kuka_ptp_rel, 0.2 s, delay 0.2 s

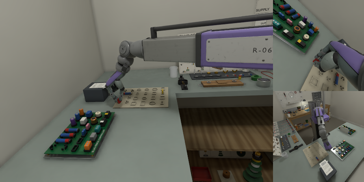R joints 18 88 178 14 -65 -34, 745 -179 61, -17 -5 -98, 96 21 -17, 3, tips 16 39 122, 23 59 122, 5 56 123, -8 28 67, -17 31 58. Torso joints 649. Base. Camera 380 432 376, 37 -85 -38, -93 -36 -10

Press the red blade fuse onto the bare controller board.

PTP_REL {A1 -4.74, A2 -0.08, A3 -14.6, A4 -0.94, A5 3.44, A6 4.31}
GRIP(0.0)
